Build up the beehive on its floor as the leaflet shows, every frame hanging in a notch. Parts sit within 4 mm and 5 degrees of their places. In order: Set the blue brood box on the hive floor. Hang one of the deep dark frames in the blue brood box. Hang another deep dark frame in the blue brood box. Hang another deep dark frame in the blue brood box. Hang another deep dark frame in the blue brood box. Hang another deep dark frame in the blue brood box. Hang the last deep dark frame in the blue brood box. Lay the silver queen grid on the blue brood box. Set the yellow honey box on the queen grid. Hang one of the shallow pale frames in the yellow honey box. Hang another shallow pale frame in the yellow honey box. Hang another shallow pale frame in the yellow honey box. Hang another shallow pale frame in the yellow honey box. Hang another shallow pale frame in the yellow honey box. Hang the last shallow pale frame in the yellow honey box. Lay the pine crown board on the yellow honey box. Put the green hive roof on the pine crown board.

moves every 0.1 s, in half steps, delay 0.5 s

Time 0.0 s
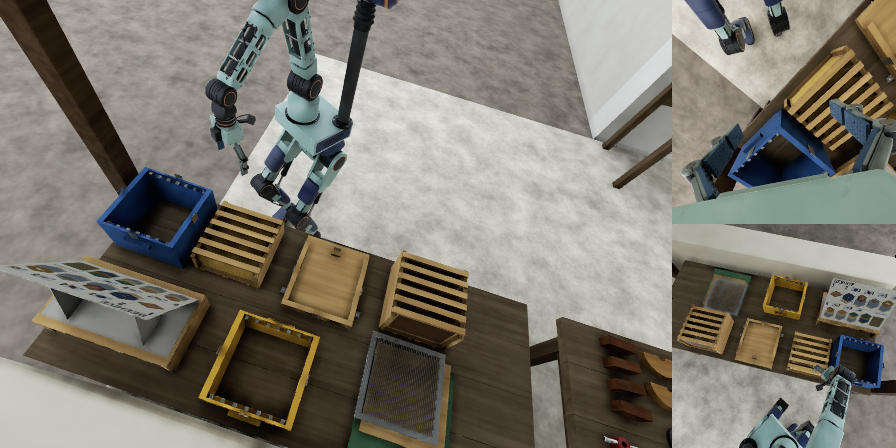C556 R440730461500600500567500426138e484613521

hold
B502499504
B507497514
B514495529
B521493543
B527492553
B532491562
B535489570
B536489573
B536489574
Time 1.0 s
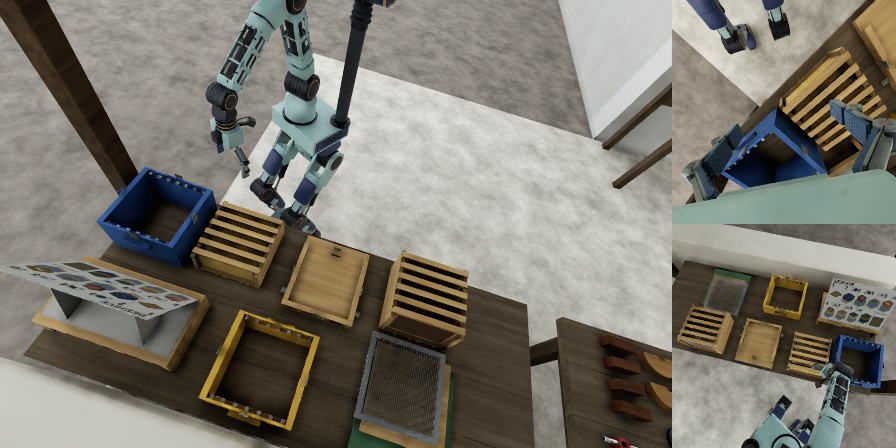C556 R441730456500600500571500430138e482613519

B536490571
B533490566
B528491557
B523493546
B517495535
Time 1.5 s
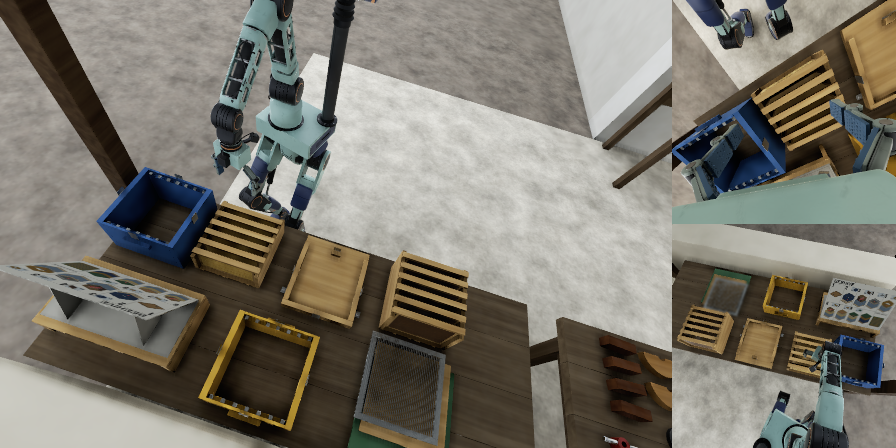C556 R450730434500600500586500449138e474613506

B510497521
hold
hold
R484502505500500500460 B500500500
R464504508502500500460
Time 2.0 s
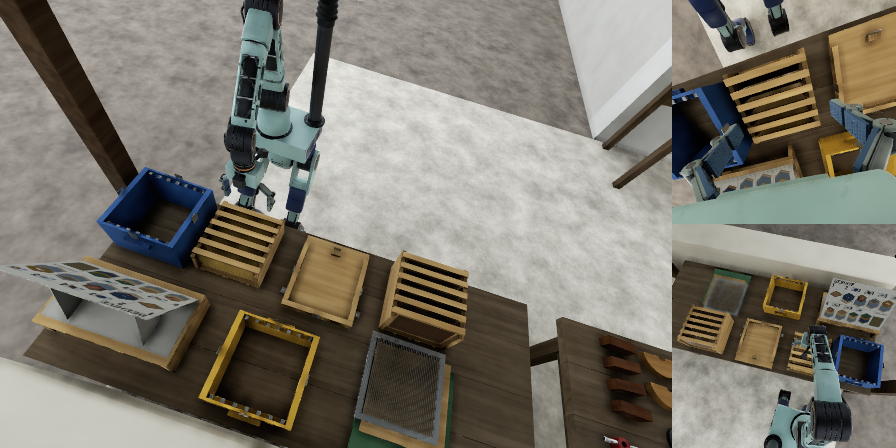C556 R461730417500600500595500469138e469613491

R436508513504500498460
R417512520504500498460
R403512522504500500460
R397512524504502500460
R395514525506502500460
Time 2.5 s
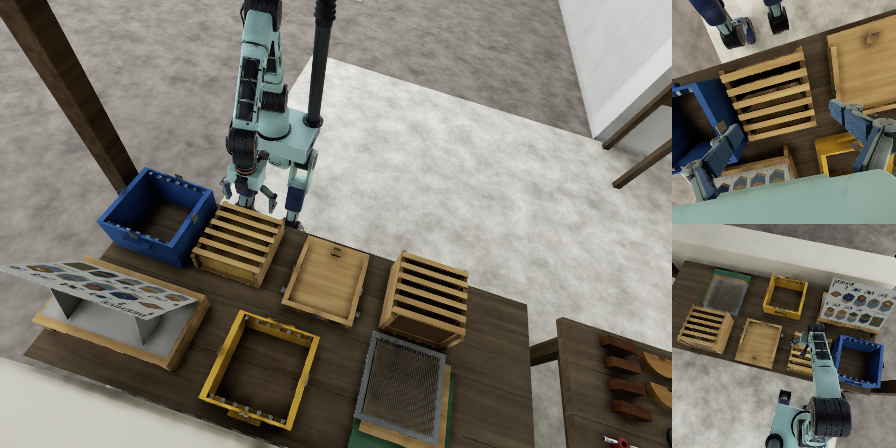C556 R461731416500600500596500472136e469613489

R395514525506500500464
R397514522504500500500
R397512522504500500500
R395512523504500500500
R395514523504500500500
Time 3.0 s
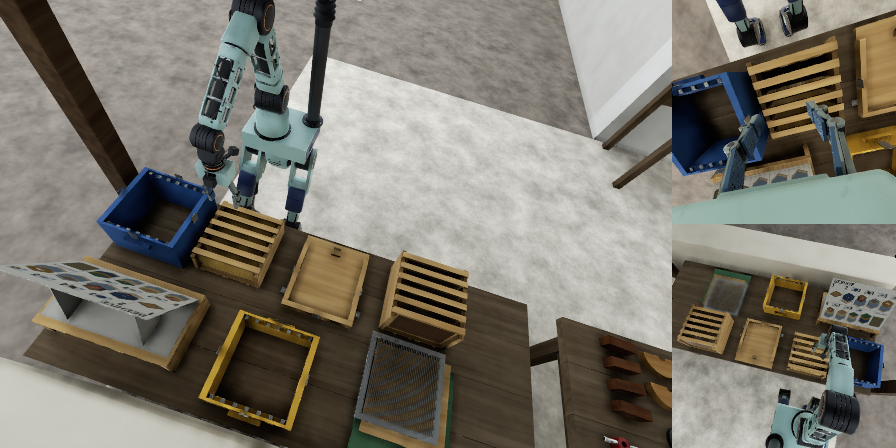C556 R437734421501600504596500471070e463614486

R395514525506502500500
R397512524506502500500
R397514522504500500500
R395514525504500500500
R395514525504500500500
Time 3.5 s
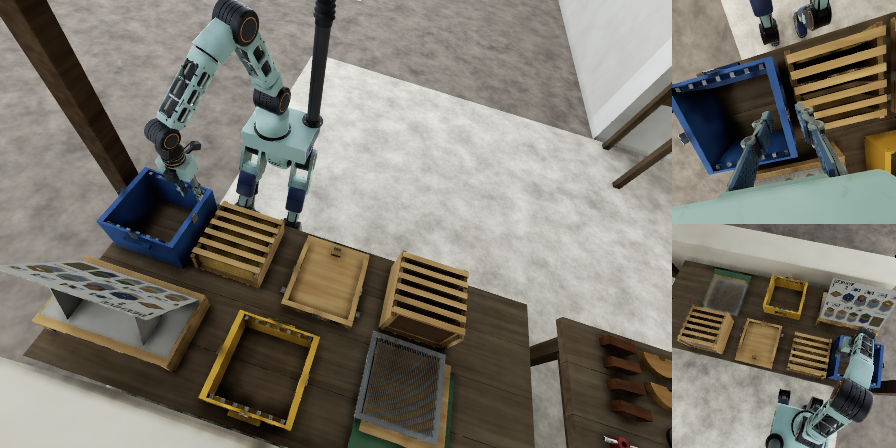C556 R408737427503600508596500471041e452618480

R395514523504500500500
R397514522504500500500
R397514522504502500500
R401512522504502502500
R409512522504500502500
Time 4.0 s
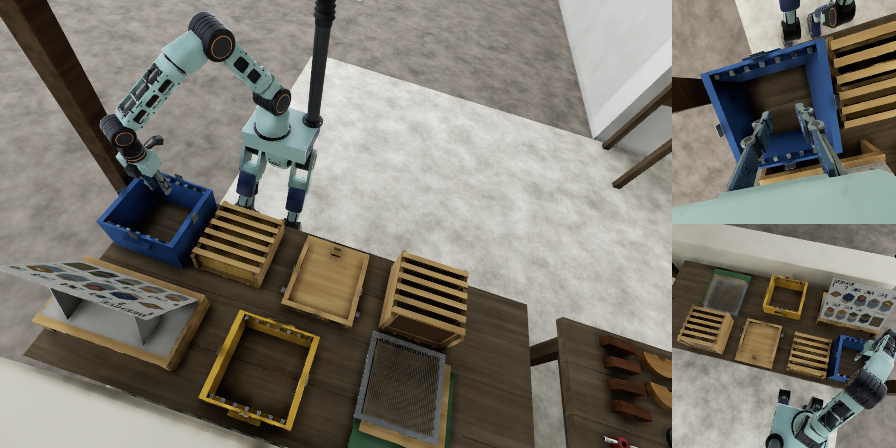C556 R379741434505599513596499471041e437627473

R429510517
R452506510502500500500
R478502503
hold
R500500500500500502500
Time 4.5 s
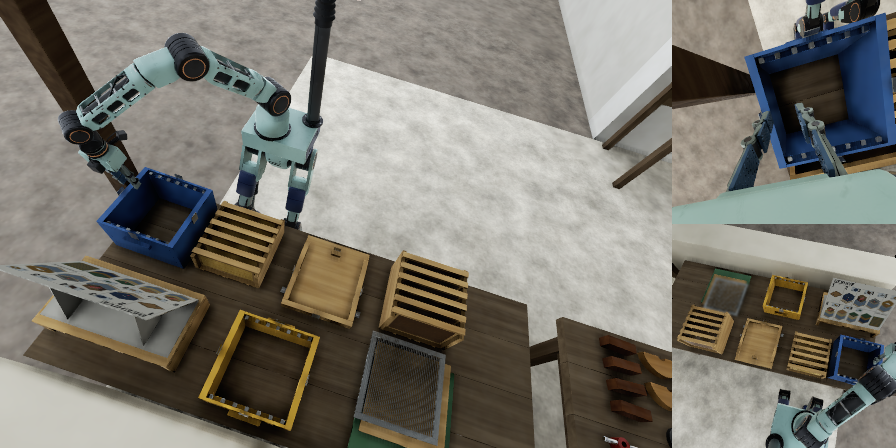C556 R352744440506598517595500470041e420641469

hold
R500502500
R500518500
R500536498
R502554498
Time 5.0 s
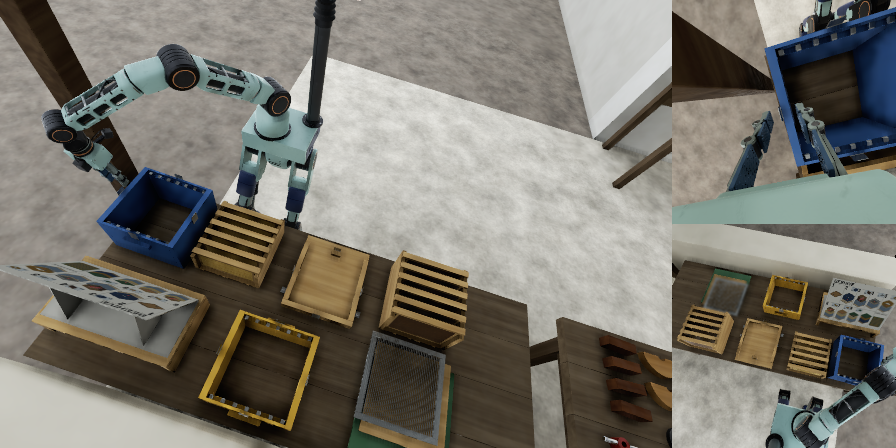C556 R343746442506598519595500470041e412650468

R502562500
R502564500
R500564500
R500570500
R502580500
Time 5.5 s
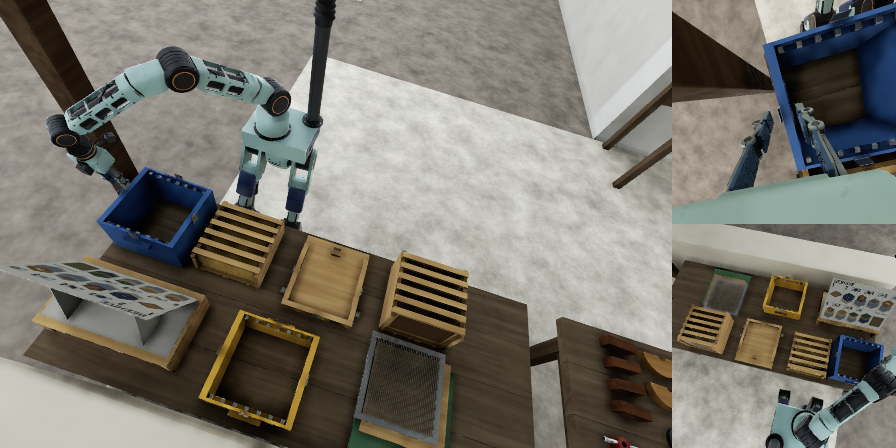C556 R343751442506598519595500470041e411651468

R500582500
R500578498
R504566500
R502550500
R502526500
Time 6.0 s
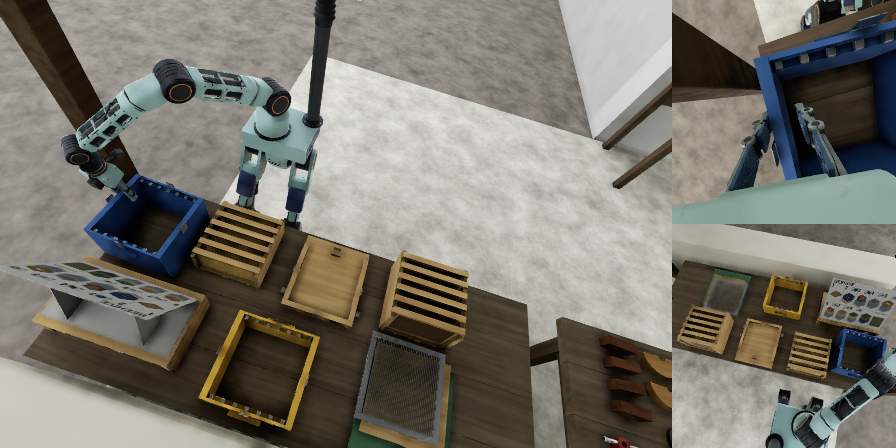C556 R343770442506598519595500470041e408658465

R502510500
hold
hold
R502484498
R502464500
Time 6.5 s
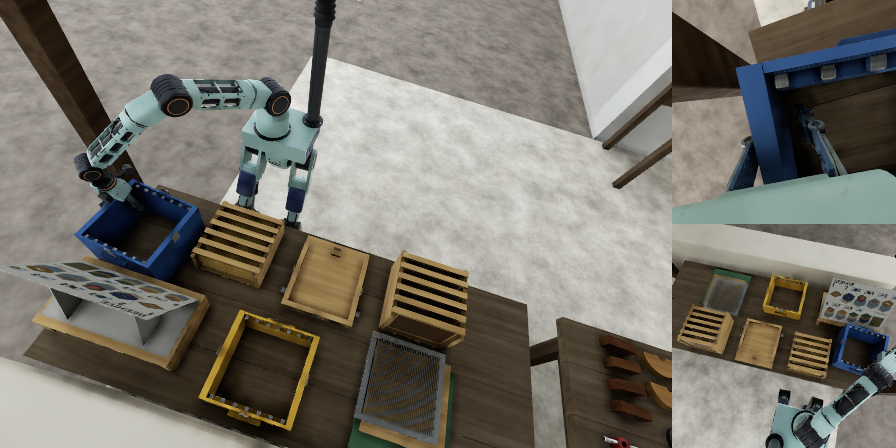C556 R343787442506598519595500470041e404669462

R500434498
R498412498
R498398500
R498396500
R492402492
R485410479502504500500
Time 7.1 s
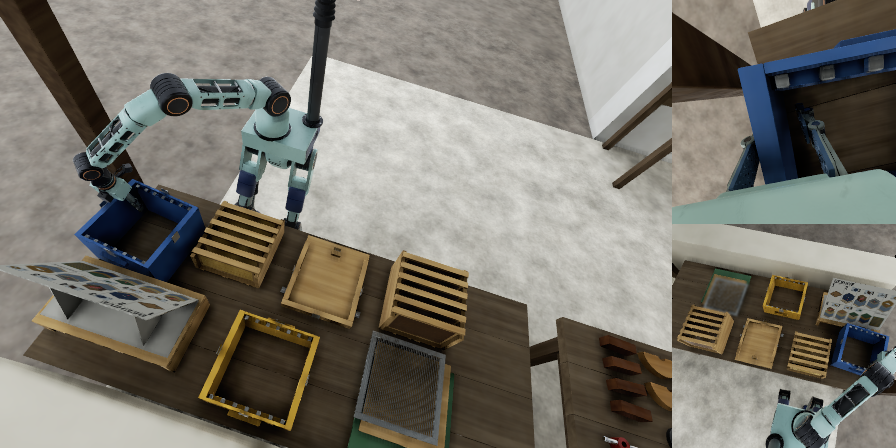C556 R343784442506598519595500470041e405667463

R472440455500508500500
R461470436500510500500
R461500440500510498500
R472524453
R485544475500504500500
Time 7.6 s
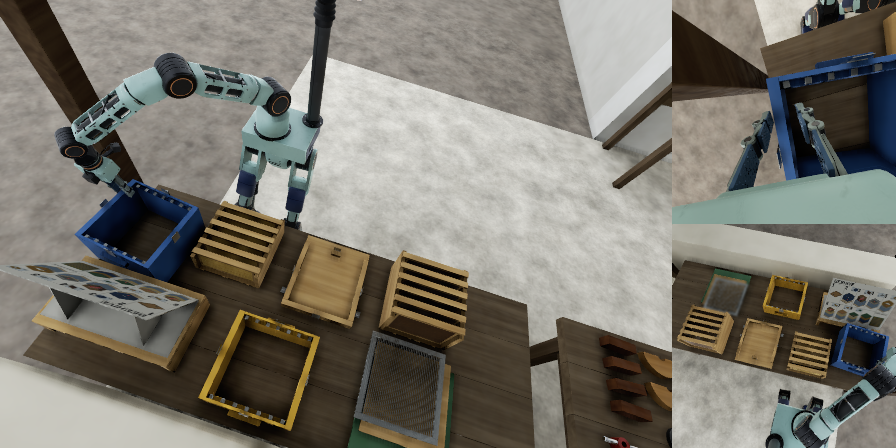C556 R343758441505598518595500470041e409654467

R494558490
R498562498
R500564500
R500566500
R500574500
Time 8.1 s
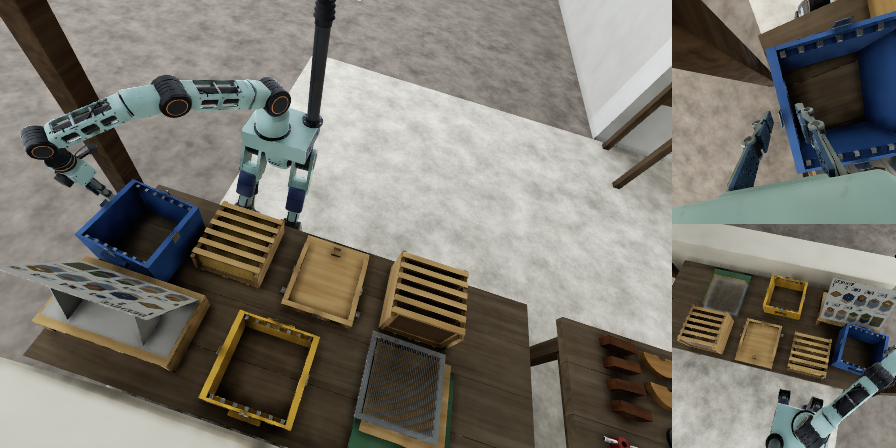C556 R334750427507598518593500463041e403673463

R498576500
R498578500
R500568500
R500552498
R500530498
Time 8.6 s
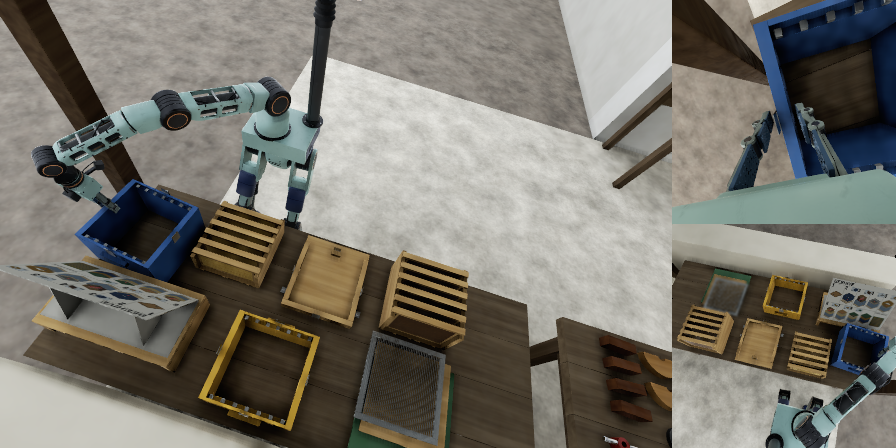C556 R334767426507598518593500462041e401682461

R500512500
hold
hold
hold
hold
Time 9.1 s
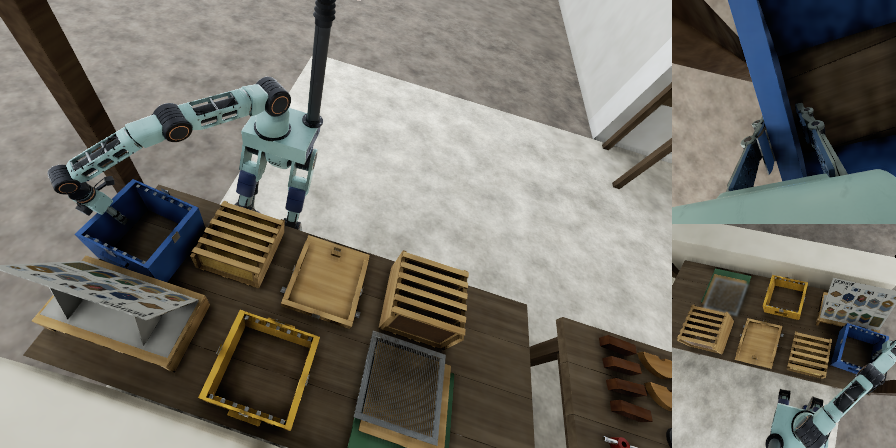C556 R334785426507598518593500462041e399694461

R504500504 B502498500
R510500508 B505495500
R516500507 B507493500
R520500509 B508492500
R524498511 B509491500
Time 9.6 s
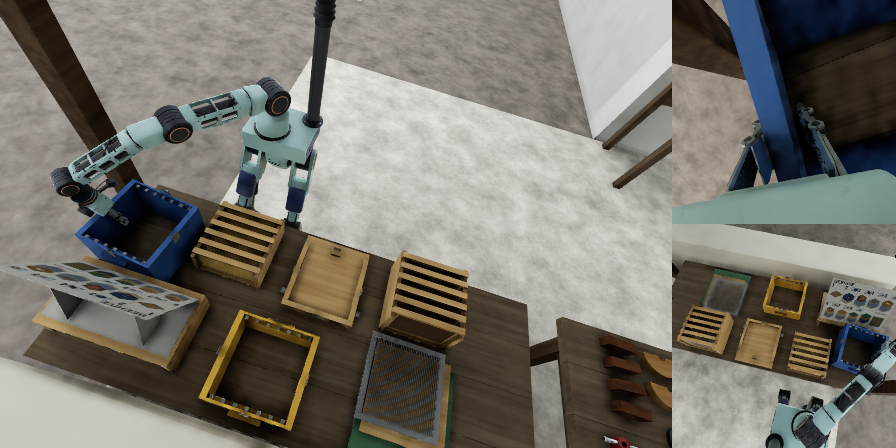C556 R334787426507598518593500462041e399695461

R525498513 B510490500
R525500515 B510490500
R523500515e516466493 B510490500
R523500513 B509491500
R520500509 B508492500
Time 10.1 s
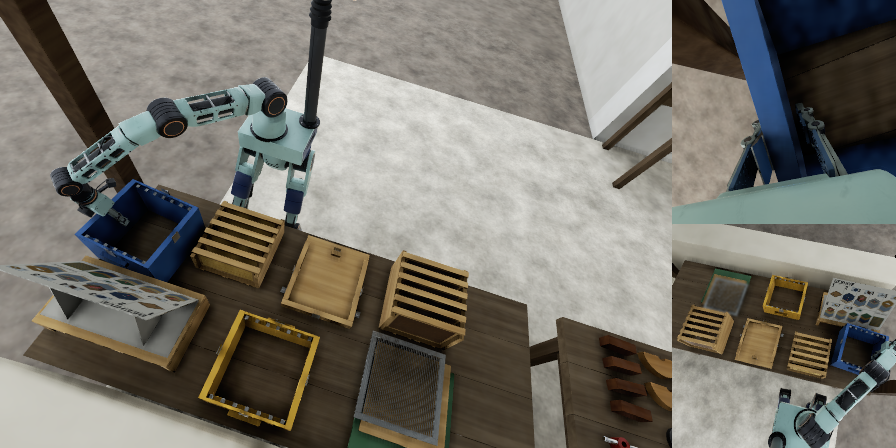C556 R334787426507598518593500462041e398686458

R516498509 B506494500
R510500506 B504496500
B502498500
R502500500
hold
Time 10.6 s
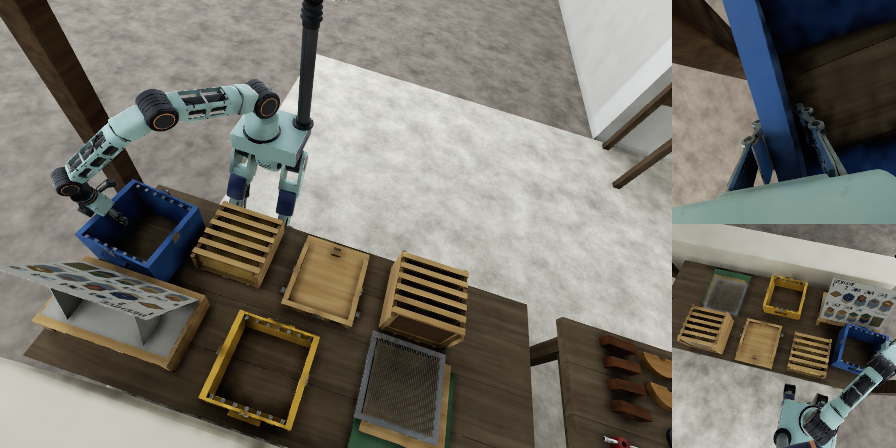C556 R334787426507598518593500462041e395676453

hold
hold
R500500500500500500460
R500500500500500500460
R500500500500500500461
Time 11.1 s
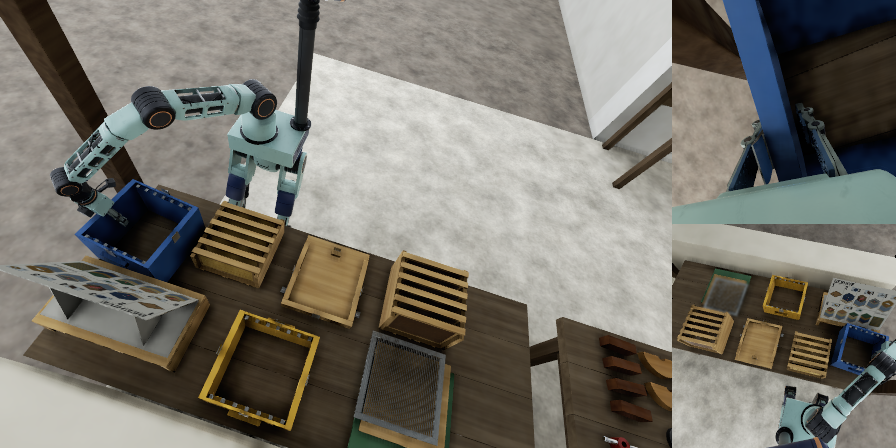C556 R334787426507598518593500462041e394673452

hold
hold
hold
hold
R498496502498500496500
R498490502496502492500
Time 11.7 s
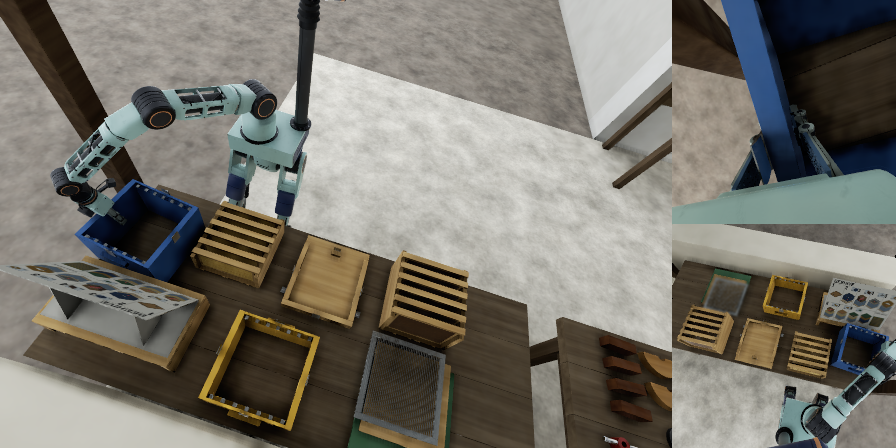C556 R334787426507598518593500462019e394673452

R498482500496502490500
R500470500495502486500
R504450498493502482500
R506442498491502480500
R502436498491502482500
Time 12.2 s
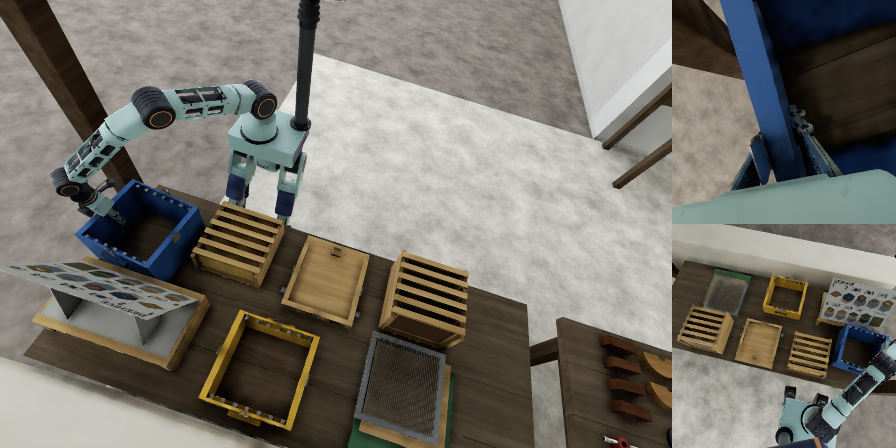C556 R334787426508598518593499462019e393673452

R502450500491502484500
R502470500
R504486502493502486500
hold
R504492500
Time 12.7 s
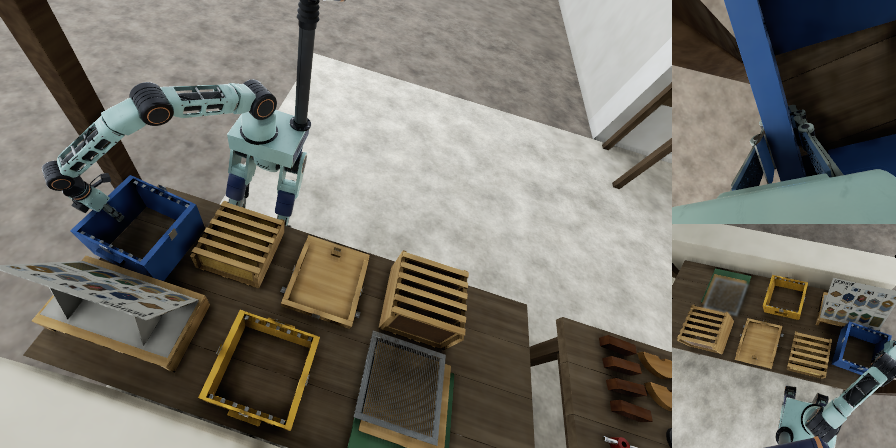C556 R334780426512598516592495461020e392671454

R504490500
R508484510
R511476520
R513466531493500484500
R515456533493500480500
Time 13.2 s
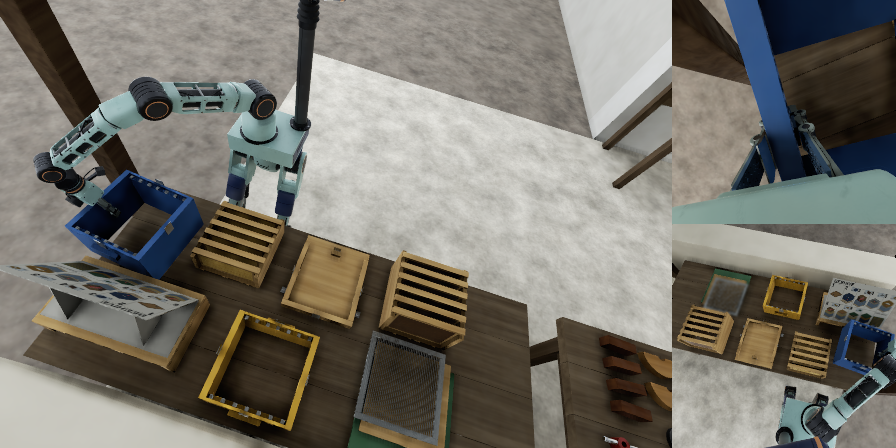C556 R333774426515598515592492460021e392668456

R511438524
R509422512
R512408503
R522404499
R548414494
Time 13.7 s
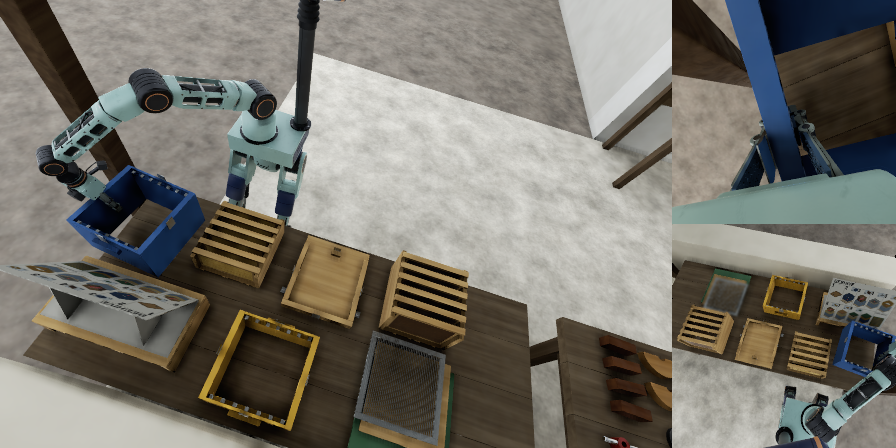C556 R335770431516598514591491460021e393663458

R572432493
R590452492495502488500
R594464490495506486500
R596468490497510486500
R598468490497514486500
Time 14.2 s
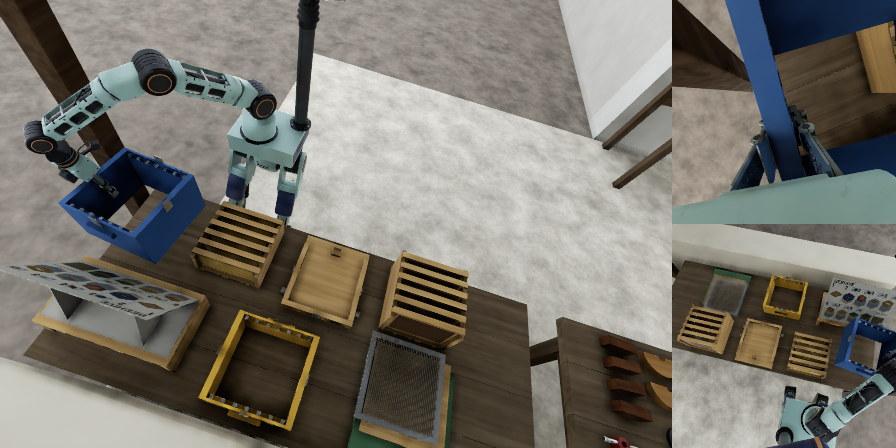C556 R339750433518598513591489460021e397651462

R598468490495518486500
R596468490495520486500
R596468490495522486500
R596470490493522486500
R594470490493520488500
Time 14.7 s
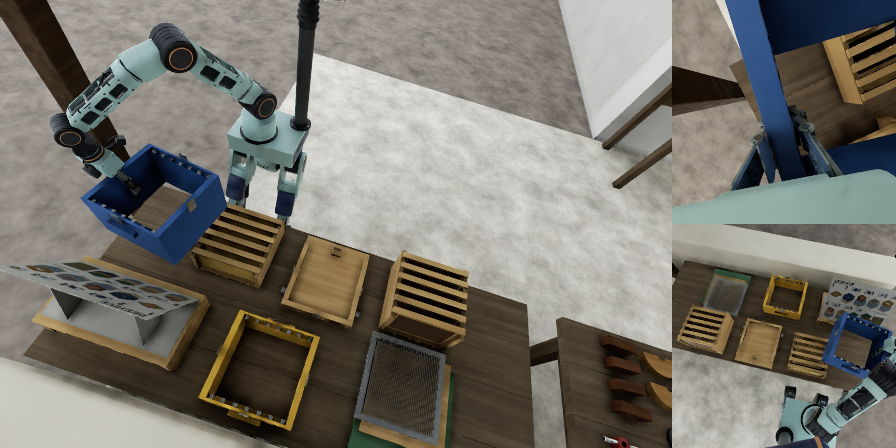C556 R363741430517598513589490455021e414634466

R596468490493520488500
R596468490493520488500
R596468490491520488500
R596472490491520488500
R596476490491522488500
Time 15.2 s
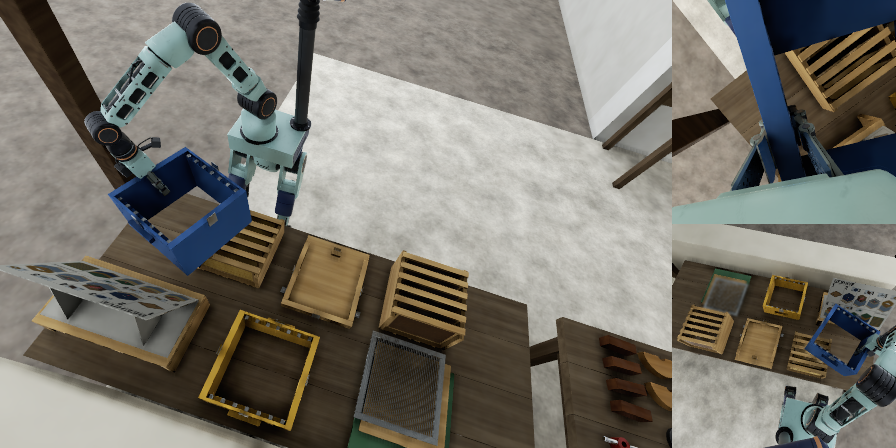C556 R389735427520598509577491437021e429622471

R596488490492520490500
R596498490492520490500
R598504490490520490500
R596506490490520490500
R594506492490520490500
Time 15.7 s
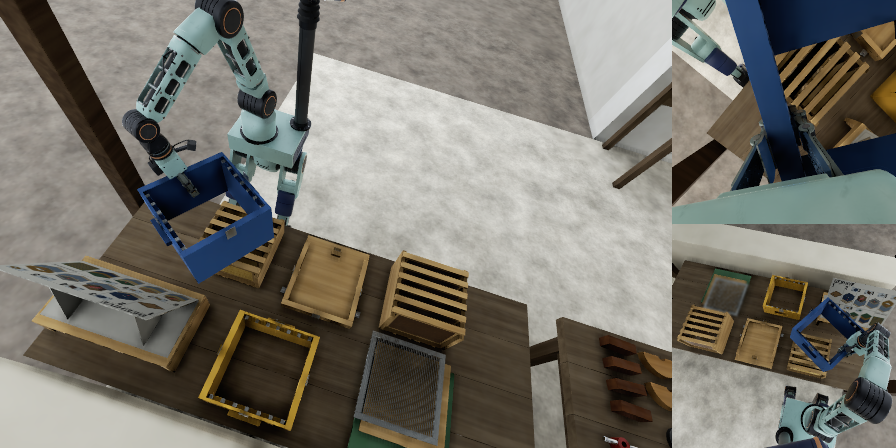C556 R415729425521597506562492422021e443615480

R594506490490520492500
R596506488488520493500
R596506490488520493500
R596506490488520495500
R594504488488520495500
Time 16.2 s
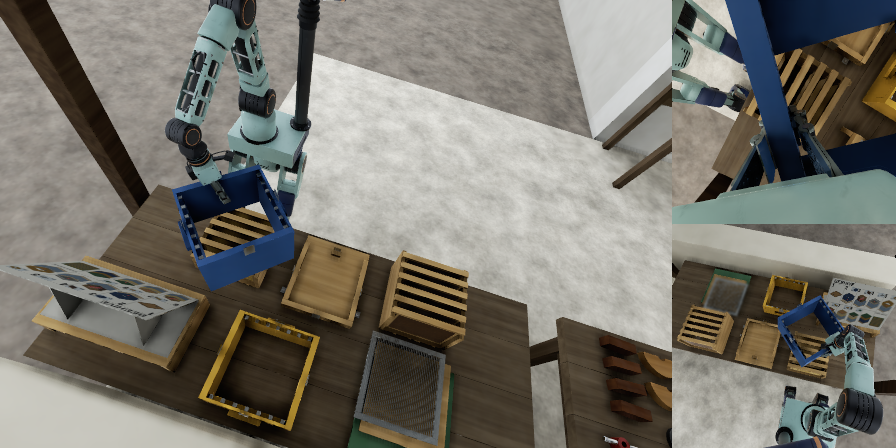C556 R442732422523597503544493411020e451612486

R596506488488520495500
R594506488488520495500
R594504490486520495500
R596504488486520497500
R598504488486520497500
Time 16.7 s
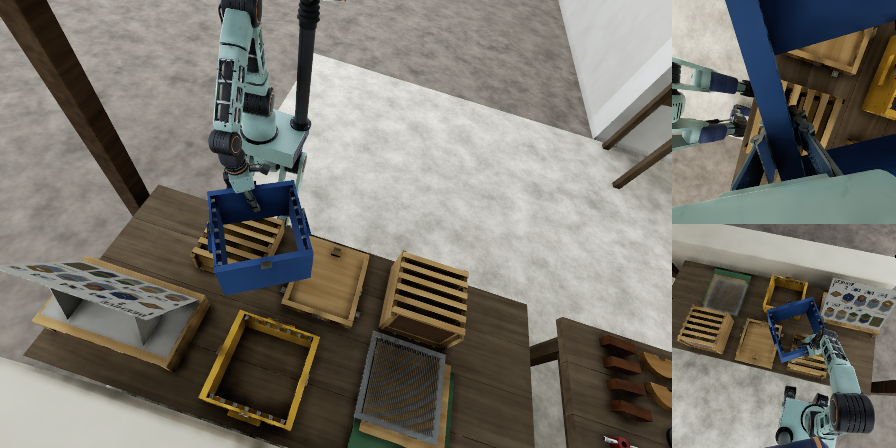C556 R468736420522597499524494403020e456611487

R597506486488520497500
R594506488486520499500
R594506488486520499500
R596506488486520499500
R592510488488518501500
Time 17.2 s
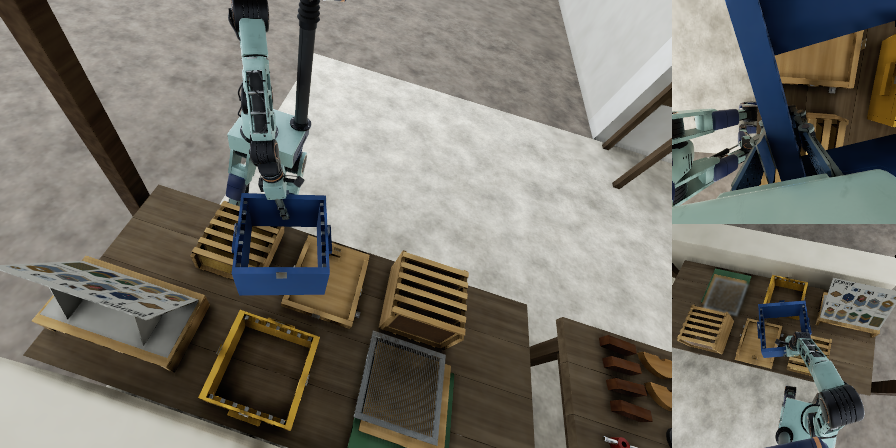C556 R494741417522597496503495400020e461613483

R588522490488518501500
R582534489486516501500
R574546491486510503500
R566550489486504503500
R550552492
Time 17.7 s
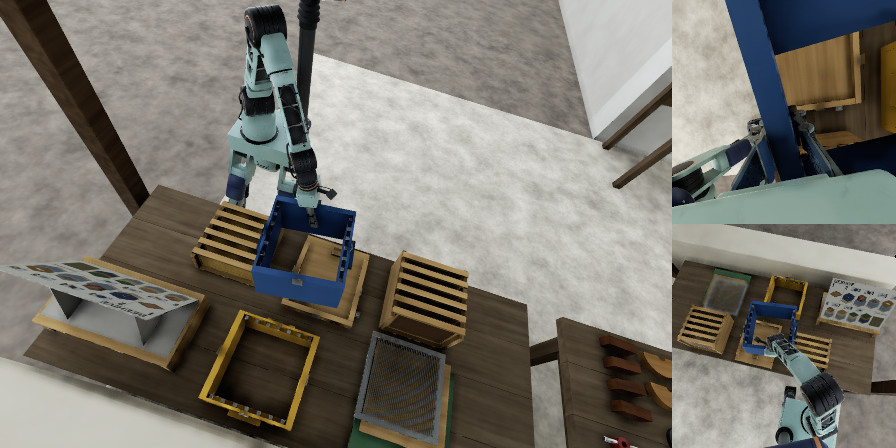C556 R520746415521597492481496402020e472616475

R532548495
R514538497
R502524498
R494508498
hold
